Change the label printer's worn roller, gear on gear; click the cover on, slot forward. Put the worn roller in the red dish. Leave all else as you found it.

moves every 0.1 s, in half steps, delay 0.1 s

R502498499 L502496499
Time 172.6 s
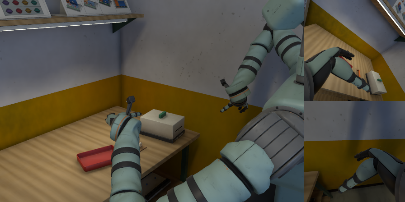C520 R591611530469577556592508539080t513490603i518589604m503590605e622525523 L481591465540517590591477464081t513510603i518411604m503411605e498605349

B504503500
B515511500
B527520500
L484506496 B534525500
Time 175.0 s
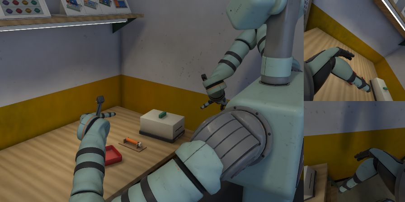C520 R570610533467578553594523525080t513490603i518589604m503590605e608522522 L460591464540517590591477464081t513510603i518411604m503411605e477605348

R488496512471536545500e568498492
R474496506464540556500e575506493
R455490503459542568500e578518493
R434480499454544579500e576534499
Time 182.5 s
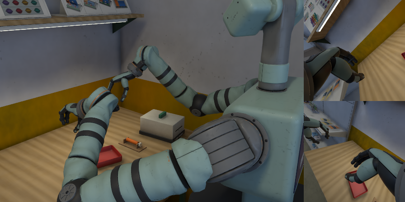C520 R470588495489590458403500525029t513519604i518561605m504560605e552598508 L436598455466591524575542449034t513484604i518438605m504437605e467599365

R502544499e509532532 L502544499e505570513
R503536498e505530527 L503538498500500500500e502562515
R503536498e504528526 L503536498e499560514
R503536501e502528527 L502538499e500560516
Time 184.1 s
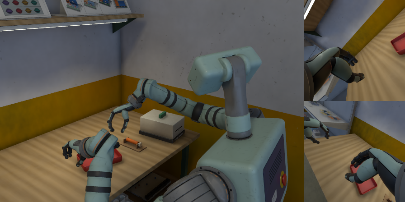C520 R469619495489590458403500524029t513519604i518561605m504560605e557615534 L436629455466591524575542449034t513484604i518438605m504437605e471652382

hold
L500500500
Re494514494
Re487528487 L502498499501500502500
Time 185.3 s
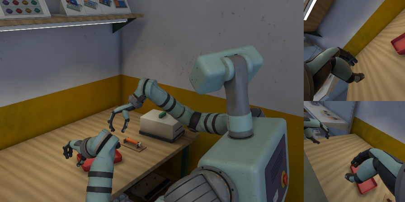C520 R470619495490590457403500524029t513519604i518561605m504560605e552626527 L437629455465591524575542449034t513484604i518438605m504437605e471652381

Re456554426
Re455544420
Re459532424
hold
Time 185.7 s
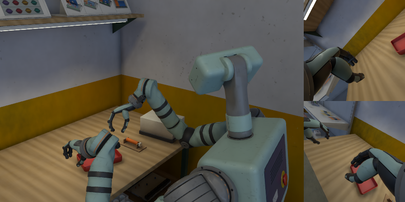C520 R470619495489590457403500524029t513519604i518561605m504560605e543638511 L436629455465591524575542449034t513484604i518438605m504437605e471652381

Re490504483
hold
hold
hold
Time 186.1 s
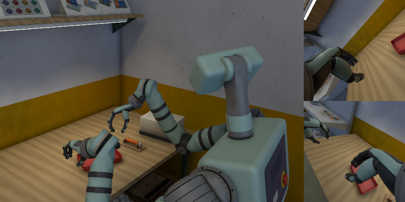C520 R470620495490590457403500524029t513519604i518561605m504560605e540640506 L436629455465591524575542449034t513484604i518438605m504437605e471652381

B501498496
B503491485
B505480470
B508470456
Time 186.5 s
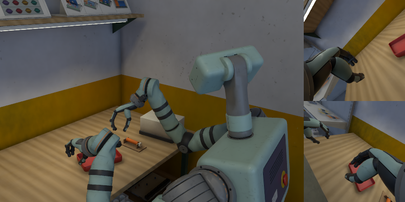C520 R473619500489590459404500527029t513519604i518561605m504560605e542640508 L438629461466591526573542447034t513484604i518438605m504437605e471652385

B510463444
B510458436
B510455432
B510454431
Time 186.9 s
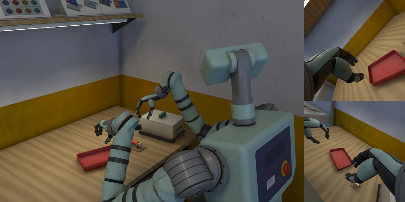C520 R498620535481590460410500544029t513519604i518561605m504560605e566640528 L458629503471591531563542434034t513484604i518438605m504437605e475652418

B510456435
B509462443
B508470453
B506479467
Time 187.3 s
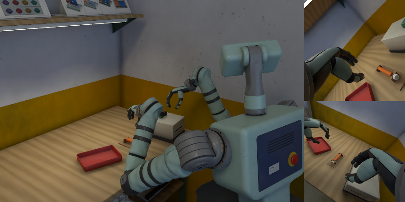C520 R532620565474590465420500560029t513519604i518561605m504560605e597640545 L486629541477591535549542424034t513484604i518438605m504437605e487652455

B503489483
hold
hold
hold
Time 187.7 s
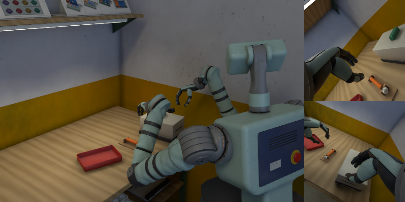C520 R540619570472590466423500564029t513519604i518561605m504560605e608640549 L493629548479591537546542422034t513484604i518438605m504437605e492652466

hold
hold
hold
hold
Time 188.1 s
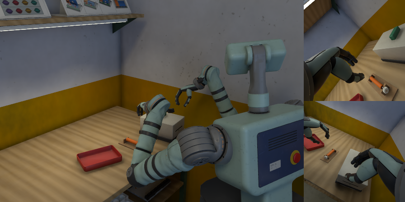C520 R540620570472590466423500563029t513519604i518561605m504560605e608640549 L493629548479591537546542422034t513484604i518438605m504437605e492652466

R497498499
R485506514500496500500t500502500i500499500e494494501
R472514531500494500500t501512498i500493499m500496499e495486508
R457522549500492500500t500501500i500499500m500500501e497474514
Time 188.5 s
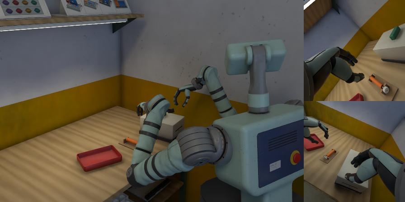C520 R537621572473590465421501562028t513520604i518560605m504560605e607639550 L493629548479591537546542422034t513484604i518438605m504437605e492652466

R445528561501490502500t501511497i500493498m500496499e483466510
R444530566502488503500t499495502i500502501m500500501
R444534562501488502500t499495501e470452508
R454538548e483458510
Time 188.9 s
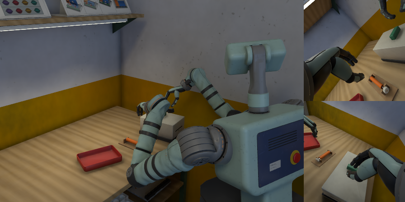C520 R525628585477590462416501554019t513525604i518556605m504558605e603632552 L493629548479591537546542422034t513484604i518438605m504437605e492652466

R469542535504498502500i500501500e489474504
R485538518
R496536505
R500532500
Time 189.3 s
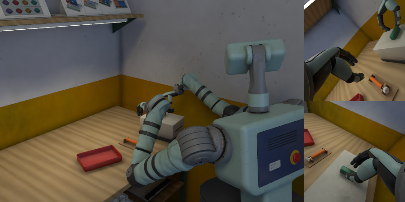C520 R519637592477590462415500552026t512520604i518558605m503559606e600626553 L493629548479591537546542422034t513484604i518438605m504437605e492652466

R502526499
R501514497
R502504496
hold
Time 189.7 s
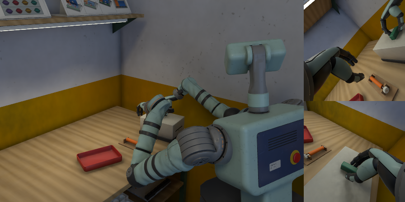C520 R519642592477590463415500552026t512520604i518558605m503559606e601629552 L493629548479591537546542422034t513484604i518438605m504437605e492652466

hold
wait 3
R503494498
hold
hold
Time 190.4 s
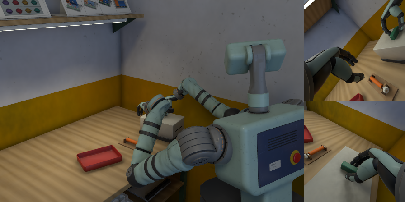C520 R519642592477590463415500553026t512520604i518558605m503559606e601629552 L493629548479591537546542422034t513484604i518438605m504437605e492652466

hold
Rt500513500i500492500m500491500
Rt503523495i500484495m500485493
Rt505529489i500484495m500485493
Rt506529484i500484494m501485492
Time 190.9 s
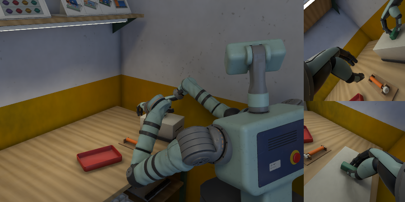C520 R519642592477590463415500553011t513530604i518553605m503553605e601629552 L493629548479591537546542422034t513484604i518438605m504437605e492652466

Ri499484493m501485492
Rt504529484i499484494
hold
Rt503528484
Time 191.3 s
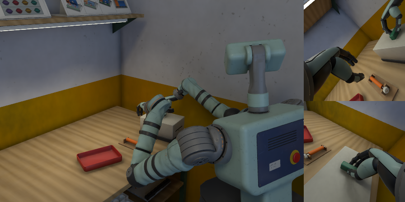C520 R519642592477590463415500553009t514531603i521553605m503553604e601629552 L493629548479591537546542422034t513484604i518438605m504437605e492652466

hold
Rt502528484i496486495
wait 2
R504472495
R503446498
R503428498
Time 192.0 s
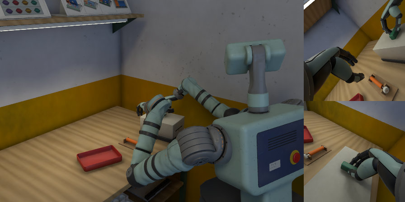C520 R519640592477590463415500553010t513531603i520553605m503553604e601628552 L493629548479591537546542422034t513484604i518438605m504437605e492652466

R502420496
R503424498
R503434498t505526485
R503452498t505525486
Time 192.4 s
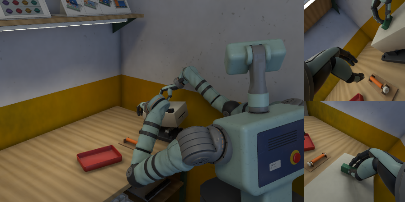C520 R519625592477590463415500553007t513533602i520551604m502554605e599619555 L493629548479591537546542422034t513484604i518438605m504437605e492652466

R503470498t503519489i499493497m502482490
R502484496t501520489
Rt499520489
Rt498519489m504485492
